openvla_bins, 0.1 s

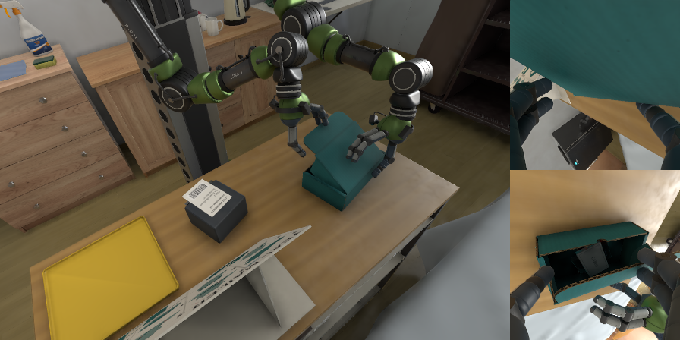R 156 -92 716, 53 53 66, 54 -81 22, 91, tips 0 -55 146, 12 54 146, -12 54 147. L 298 -16 702, -56 80 22, 76 40 51, 92, tips 0 55 145, 12 -54 147, -12 -54 147. Base. Camera 1430, -8 -69 -72

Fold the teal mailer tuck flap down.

127 128 129 123 130 129 184 128 128 128 128 128 128 128 128 128 128 128 128 128 128 128 187 128 128 128 128 128 128 128 128 128 128 128 128
